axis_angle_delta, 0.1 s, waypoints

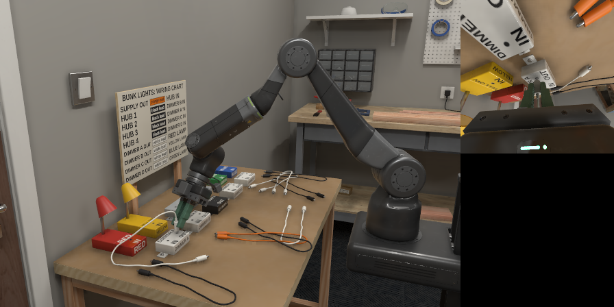R 633 251 60, 20 55 -81, -94 34 0, 12. Base. Camera 81 1183 567, 37 -89 -27, -92 -38 -1

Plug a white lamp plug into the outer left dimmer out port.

position: 0.1 0.0 -0.7; rotation: -0.53 -0.49 0.69 0.1; gripper: 0.0
base: 0.0 0.0 0.0
